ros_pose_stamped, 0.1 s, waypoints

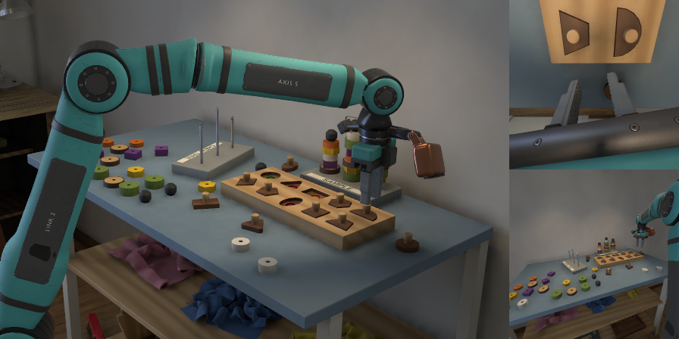R 798 -111 931, 0 0 -100, 81 58 0, 36. Camera 119 -1397 1512, 29 89 -34, 95 -31 1
pose: {position: {x: 0.7982, y: -0.1114, z: 0.9309}, orientation: {x: -0.456, y: -0.890, z: 0.001, w: 0.002}}
gripper: {position: 0.0355}

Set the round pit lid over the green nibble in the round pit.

pose: {position: {x: 0.8240, y: -0.1342, z: 0.9170}, orientation: {x: -0.393, y: -0.919, z: 0.002, w: 0.002}}
